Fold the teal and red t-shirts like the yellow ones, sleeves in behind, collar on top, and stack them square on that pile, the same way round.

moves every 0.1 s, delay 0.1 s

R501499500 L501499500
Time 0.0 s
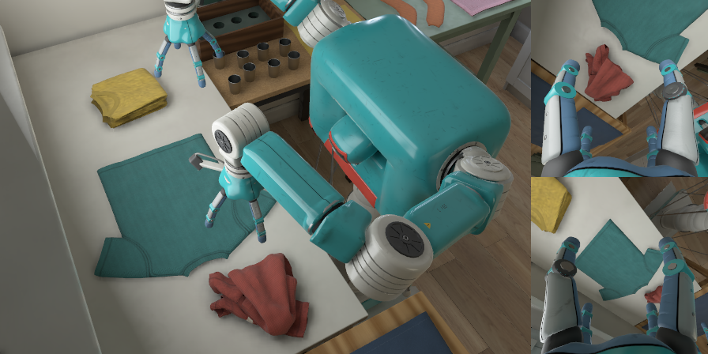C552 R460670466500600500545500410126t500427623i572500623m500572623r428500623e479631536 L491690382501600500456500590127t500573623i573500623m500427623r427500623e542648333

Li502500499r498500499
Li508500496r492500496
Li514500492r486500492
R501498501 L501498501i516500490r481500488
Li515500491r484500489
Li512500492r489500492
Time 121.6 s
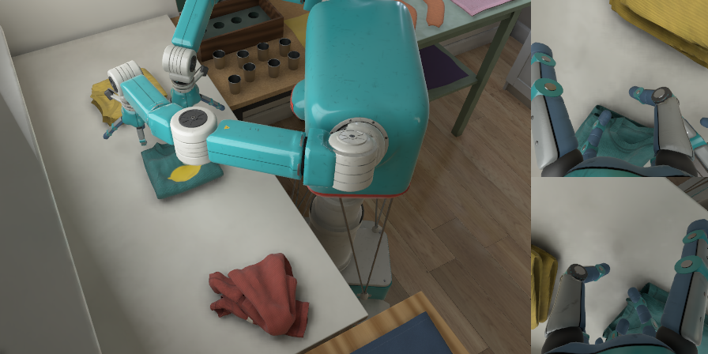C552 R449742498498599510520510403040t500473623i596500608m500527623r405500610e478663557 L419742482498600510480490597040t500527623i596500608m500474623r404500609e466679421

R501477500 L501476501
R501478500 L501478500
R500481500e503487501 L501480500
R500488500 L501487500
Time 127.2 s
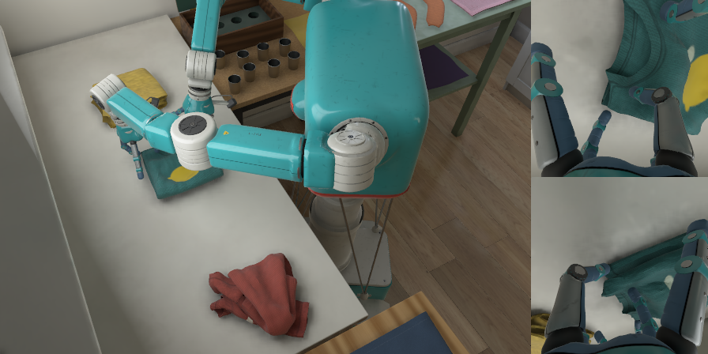C552 R456746482486598483437478425040t500473623i596500608m500527623r405500610e477667557 L423747467522597501597478501040t500527623i596500608m500474623r404500609e466685420

R501506498 L501506498
R501504498 L501505498
R501501499
hold
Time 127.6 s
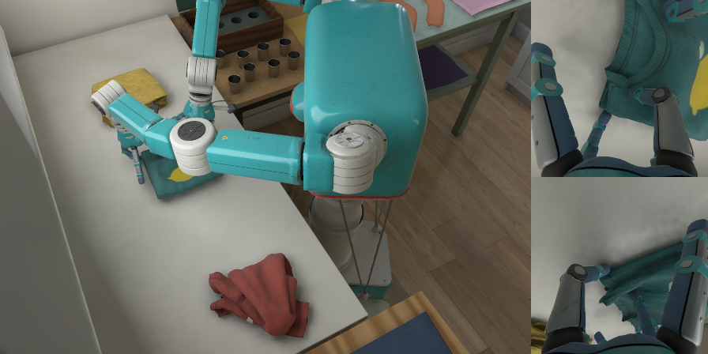C552 R456749481486598483437478425040t500473623i596500608m500527623r405500610e477668556 L423750467522597501597478501040t500527623i596500608m500474623r404500609e466686419

hold
R500500499t500504500m500496500r499500499 L501499500t500496500m500504500
R500501498t500505500m500495500 L502500500t500495500m500505500
R500501498m500495500 L503500500t500495500m500505500
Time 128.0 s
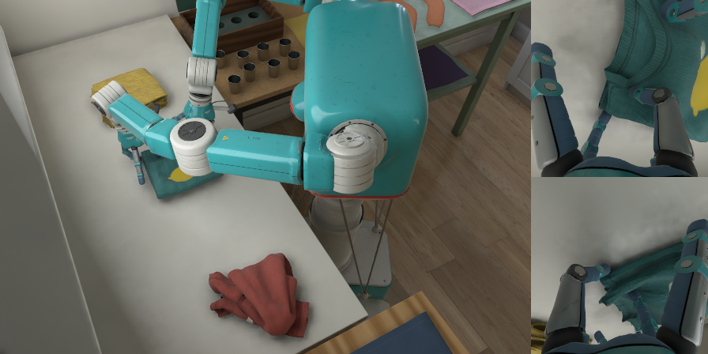C552 R456749481486598483437478425036t500475623i596500608m500525623r405500610e477668555 L424750467522597501597478501037t500525623i596500608m500475623r404500609e466687419

R499500499t500504500m500495500 Lt500495500m500505500
R499500499t500504500m500495500 L503499500t500495500m500505500
R500500498t500504500m500495500 L503499500t500495500m500505500
R500500498t500504500m500495500 L502499500t500495500m500505500
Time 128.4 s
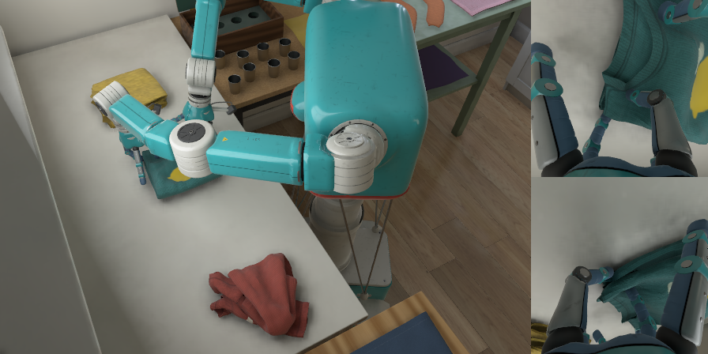C552 R455749480486598483437478425026t500481623i596500608m500521623r406500610e477668555 L425750467522597501597478501026t500519623i596500608m500480623r404500609e466687417

R500501499t500504501m500494500 L502500500t500494500m500505500
R500501499t500504501m500494500 L503500500t500494500m500505500
R500501499t500505500m500494499 Lt500494500m500506500
R499502499t500506499m500493499 L502500499t500493499m500506499
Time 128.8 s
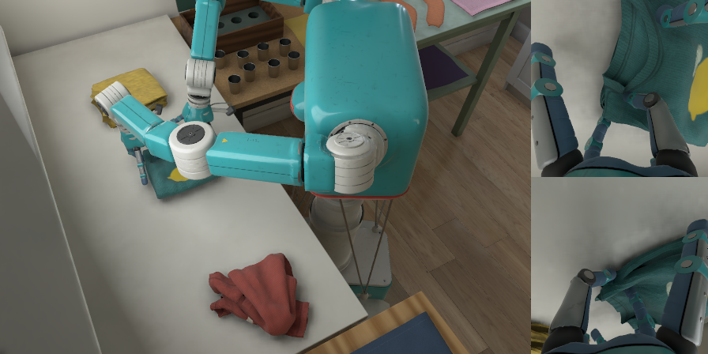C552 R455749479486597483437478425018t500485624i596500608m500517624r406500610e476668554 L425750467522597501597478501017t500515624i596500608m500485624r404500609e465687417

R499502499t500506499m500498499 L502501500t500496499m500507499
R500502499t500506499 L502501500t500498499m500507499
Rt500505500
Rt500505500 Lm500507499
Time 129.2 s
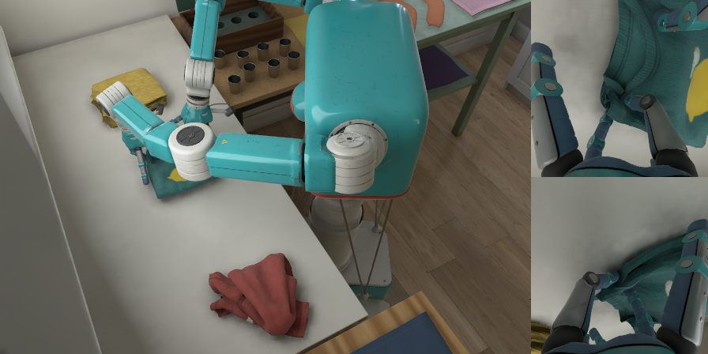C552 R454749479486597483437478426011t500491623i596500608m500515623r406500610e476669554 L426750467522597501597478501010t500512624i596500608m500489624r404500609e465687416

Rt500505500 Lm500507499
Rt500506499m500499500 Lm500508500
Rt500507499m500499500 Lm500509501
Rt500507499 Lt500493497m500512497
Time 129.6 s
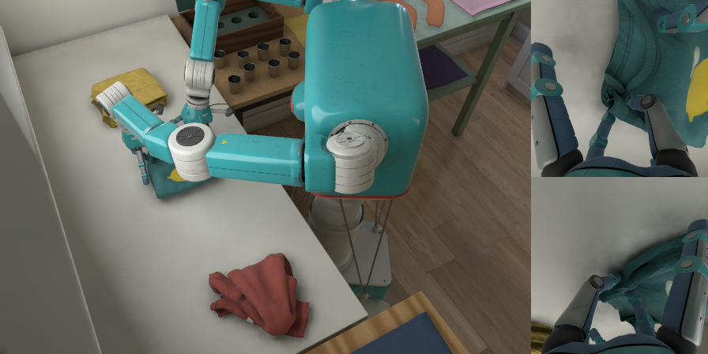C552 R454749479486597483437478426008t500495624i596500608m500516623r406500610e476669554 L426750466522598501597478501007t500513624i596500608m500493626r404500609e465687416

Rt500507496i499500501m500492497 Lt500483491i497500503m500522483r502500501
Rt500515489i496500504m500478488r501500500 Lt500475484i495500504m500532468r504500504
Rt500523481i495500504m500467477r503500503 Lt500473481m500534463r505500504
Rt500523481i495500504m500466475r506500504 Lt500475483i495500504m500535465r505500504
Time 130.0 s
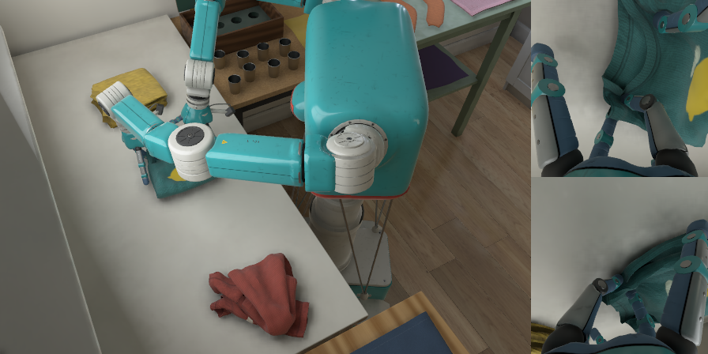C552 R454749479486597483437478426003t500499622i595500610m500515623r407500611e476669554 L426750466522597501597478501001t500509623i593500611m500495626r407500611e465687416

Rt500522482i495500504r505500504 Li495500504m500536466r505500504
R501498500i495500504r505500504 L501498500i495500504r505500504
R501495500i495500504m500467476r506500504 L501495499i494500504r506500504
R501492500i494500504r504500503 L501491499i494500504r506500504
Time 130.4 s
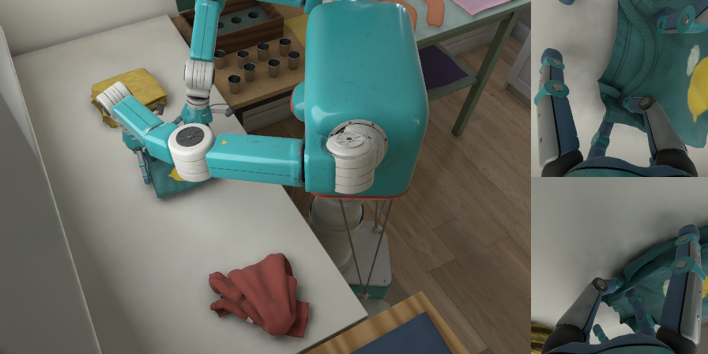C552 R454749479486598483437478425002t500499622i589500615m500515622r412500616e476668554 L426750466522597501597478501000t500508622i588500615m500494625r412500615e465686415

R502490499i495500503 L501489499i494500504r504500502
R502488499r502500501 L501487499i494500503r504500502
R501487499i496500502r501500500 L501487499r504500502
R501487499i496500502 L501488499r505500502
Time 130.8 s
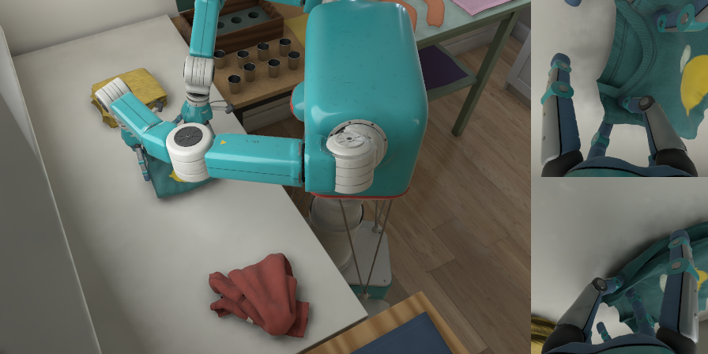C552 R455745478486598483437478425002t500499622i583500618m500515622r417500618e477666554 L426746466522598500598478501000t500507622i581500620m500494625r418500619e464684413

R501488499i496500502r502500501 L502488500i496500502r505500502
R501490499i496500502r504500502 L502489500i496500502r504500502
R501492499i496500502r505500503 L501491499r503500501
R501494500 Lr502500501
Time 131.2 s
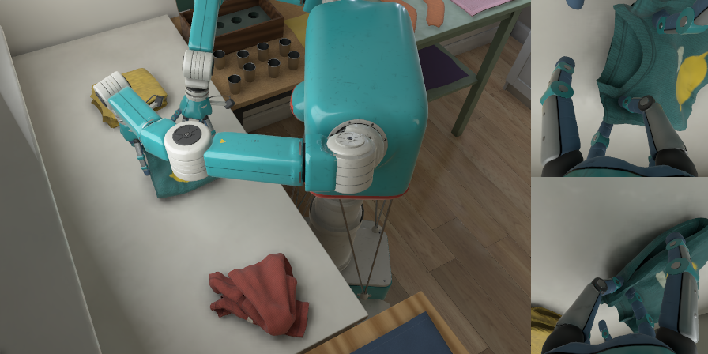C552 R455741478486598483437478425002t500499622i579500620m500515622r419500619e477664554 L427741466522598501598478501000t500507622i577500621m500494625r423500621e464682412

R501497500i497500501r503500501
hold
hold
Rr502500501 L501498500
R501496499 L501496499
